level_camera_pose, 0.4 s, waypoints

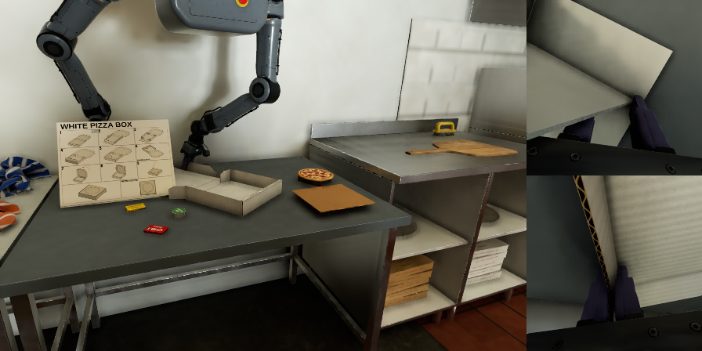R -354 442 1448, -40 91 14, -48 -8 -88, 10. L -648 429 1178, -7 94 -33, -60 22 77, 41. Base. Camera 461, 1 31 95, 100 -2 0
R412611612460591514452492412010 L338607545493594467440522577041 B500500500

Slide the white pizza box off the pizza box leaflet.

R418614617467593519450500413000 L333608538487592462442524578040
